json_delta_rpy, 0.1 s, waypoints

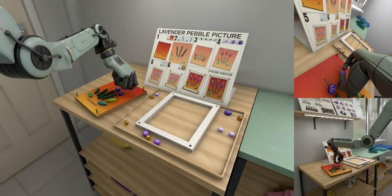R 641 0 44, 2 12 -99, -9 -99 -12, 7, tips 22 37 128, 24 72 130, 8 54 77, -13 50 69. Base. Camera 50 -395 416, 77 37 -52, 40 -91 -6

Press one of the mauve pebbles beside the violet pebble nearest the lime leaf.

{"arm": {"position": {"x": -0.1, "y": 0.7, "z": -4.5}, "rotation": {"roll": -0.1, "pitch": 0.1, "yaw": -0.4}, "grip": 0.00, "thumb": {"thumb_x": 0.3, "thumb_y": 3.0, "thumb_z": -1.4}, "index": {"index_x": 0.6, "index_y": -3.8, "index_z": -1.6}, "middle": {"middle_x": 0.0, "middle_y": -0.4, "middle_z": 0.3}, "ring": {"ring_x": 0.0, "ring_y": -0.4, "ring_z": 0.8}}, "base": {"forward": 0.3, "left": 0.0, "turn_left": 0.0}}
